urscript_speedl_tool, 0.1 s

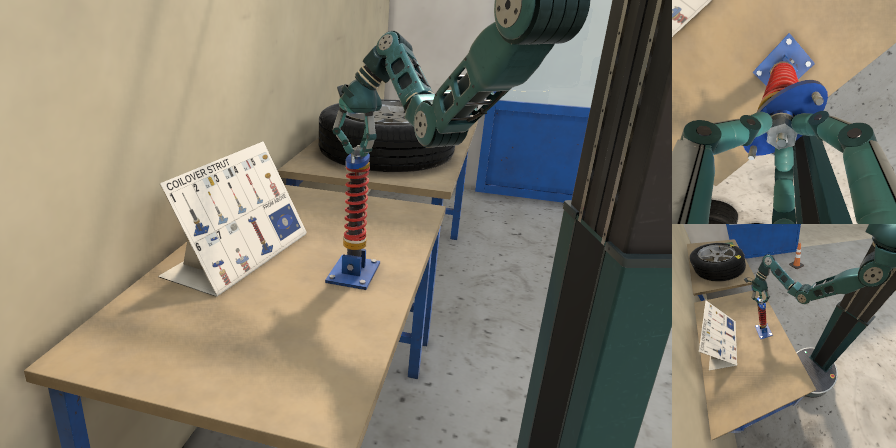R 64 407 1354, 0 100 0, 100 0 -2, 24, tips 0 -22 152, 15 9 152, -19 11 152. Base. Camera 1450, 1 41 91, 100 -2 0

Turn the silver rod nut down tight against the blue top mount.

speedl(in_tool([0.000, 0.000, 0.000, 0.00, 0.02, 2.04]), a=5)
rq_move(240)
set_thumb([0.000, -0.029, 0.010])
set_index([0.035, 0.022, 0.015])
set_middle([-0.035, 0.022, 0.015])
set_base([0.000, 0.000, 0.00])
